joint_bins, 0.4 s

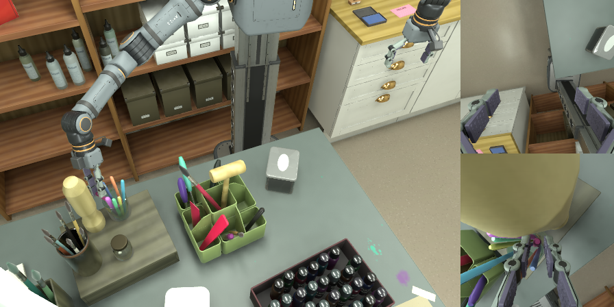R joints 19 57 52 69 -65 2, 516 -648 218, 44 3 -90, -54 -79 -29, 21. L joints -2 134 119 129 -69 22, 402 337 481, 0 0 -100, 0 -100 0, 106. Torso joints 862. Camera 1224 -353 1240, -60 11 -79, 18 98 0

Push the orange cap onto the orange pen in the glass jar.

128 128 128 128 128 128 21 128 128 128 128 128 128 255 128
